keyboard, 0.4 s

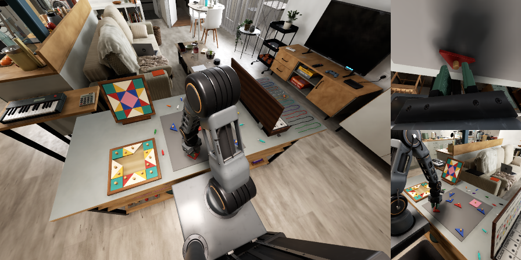R -10 682 335, 11 99 -12, 71 1 70, 26. Base. Camera 736, 0 81 59, 100 0 0

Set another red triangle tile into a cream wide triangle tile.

> d2 f10 s1
